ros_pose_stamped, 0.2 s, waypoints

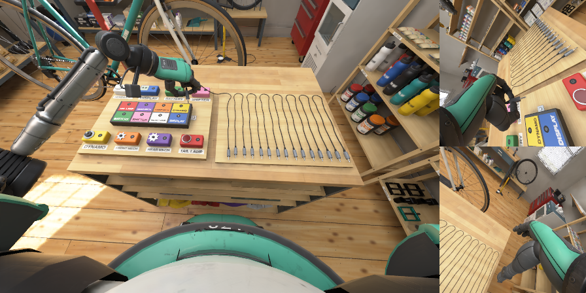R 572 -300 431, 0 0 -100, 100 0 0, 96, tips 15 -12 123, 21 106 124, 4 106 125, -13 107 122, -28 104 102. L 516 131 141, 29 -6 -96, -25 96 -14, 1, tips 18 -34 106, 19 -56 107, 7 -45 63, -10 -43 56, -22 -42 51. Base. Head 3 53. Camera 121 4 472, 51 3 -86, 5 -100 -1
right_pose: {position: {x: 0.5724, y: -0.3003, z: 0.4305}, orientation: {x: -0.707, y: -0.708, z: 0.002, w: 0.001}}
right_gripper: {position: 0.0960}
right_thumb: {thumb_x: 0.0149, thumb_y: -0.0120, thumb_z: 0.1231}
right_index: {index_x: 0.0211, index_y: 0.1056, index_z: 0.1242}
right_middle: {middle_x: 0.0039, middle_y: 0.1063, middle_z: 0.1253}
right_ring: {ring_x: -0.0126, ring_y: 0.1067, ring_z: 0.1216}
right_little: {little_x: -0.0282, little_y: 0.1043, little_z: 0.1022}
left_pose: {position: {x: 0.5162, y: 0.1311, z: 0.1411}, orientation: {x: -0.136, y: 0.980, z: -0.050, w: 0.139}}
left_gripper: {position: 0.0011}
left_thumb: {thumb_x: 0.0181, thumb_y: -0.0343, thumb_z: 0.1063}
left_index: {index_x: 0.0187, index_y: -0.0557, index_z: 0.1074}
left_middle: {middle_x: 0.0066, middle_y: -0.0451, middle_z: 0.0625}
left_ring: {ring_x: -0.0102, ring_y: -0.0427, ring_z: 0.0557}
left_little: {little_x: -0.0221, little_y: -0.0422, little_z: 0.0507}
base: {forward: 0.0000, left: 0.0000, turn_left: 0.000}
head: {pan: 0.051, tilt: 0.920}

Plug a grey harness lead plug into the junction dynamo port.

left_pose: {position: {x: 0.5443, y: 0.1545, z: 0.1524}, orientation: {x: -0.087, y: 0.974, z: -0.045, w: 0.206}}
left_gripper: {position: 0.0000}
left_thumb: {thumb_x: 0.0182, thumb_y: -0.0409, thumb_z: 0.1030}
left_index: {index_x: 0.0199, index_y: -0.0497, index_z: 0.1043}
left_middle: {middle_x: 0.0066, middle_y: -0.0450, middle_z: 0.0628}
left_ring: {ring_x: -0.0103, ring_y: -0.0430, ring_z: 0.0554}
left_little: {little_x: -0.0217, little_y: -0.0422, little_z: 0.0507}
